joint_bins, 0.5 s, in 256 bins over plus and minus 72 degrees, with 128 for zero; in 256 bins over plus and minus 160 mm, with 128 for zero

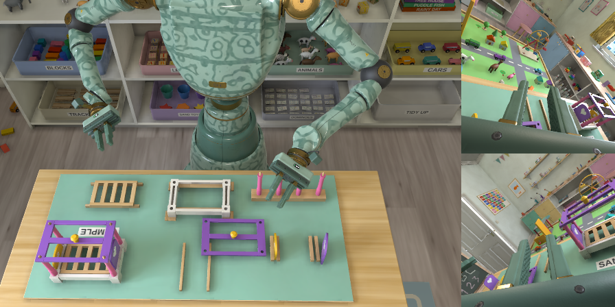R joints -15 58 -18 113 50 26 -173, 443 -293 242, 90 44 4, 41 -80 -44, 22. L joints 35 56 -59 107 -26 -27 -54, 565 232 243, 91 -36 -20, -24 -87 44, 27. Torso joints 382. Base. Camera 1188 224 1273, -59 -11 -80, -15 99 -2

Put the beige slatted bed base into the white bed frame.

129 90 152 125 117 58 147 52 157 118 96 118 193 97 97 63 128 128 128 128
